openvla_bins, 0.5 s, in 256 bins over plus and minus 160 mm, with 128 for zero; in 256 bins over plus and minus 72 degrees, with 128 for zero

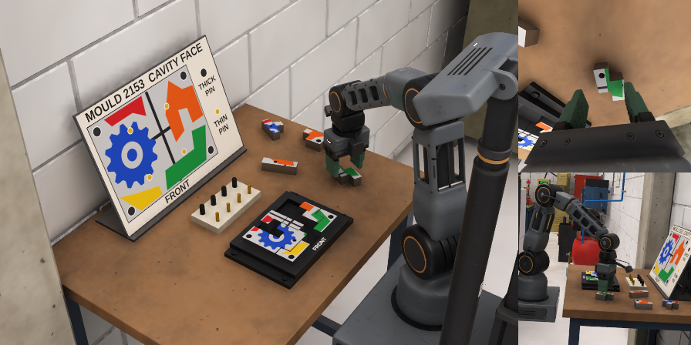R 204 -18 1824, 1 79 61, 87 -31 38, 58. Base. Camera 1165, -2 -79 -62

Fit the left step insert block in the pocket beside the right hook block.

132 127 133 128 130 130 158 128 128 128
